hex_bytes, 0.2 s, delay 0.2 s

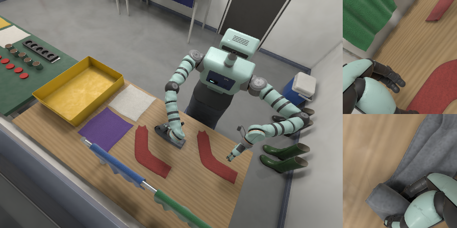R 50 988 495, -54 31 78, 18 95 -25, 9, tips 13 25 105, 18 47 105, 3 48 105. L 437 881 278, 0 100 0, 67 0 74, 40, tips 13 -13 104, 18 -66 106, 3 -66 106. Base. Camera 1832, 8 85 52, 100 -10 0

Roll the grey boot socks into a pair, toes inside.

8098377EF7487B07F9FFF8008008008008008008008008008008008008008008007F6800800800800800800800800800800800800
